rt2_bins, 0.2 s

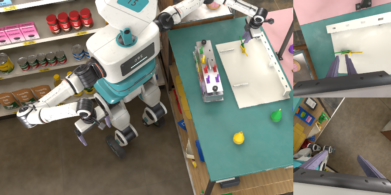R 260 -360 287, 0 0 -100, 0 -100 0, 128. L 264 709 100, -21 5 -98, 85 -48 -21, 25. Base. Camera 963 -540 1728, -42 29 -86, 64 76 -6

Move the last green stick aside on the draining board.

0 128 128 128 128 128 128 0 128 128 127 128 128 128 205 128 128 128
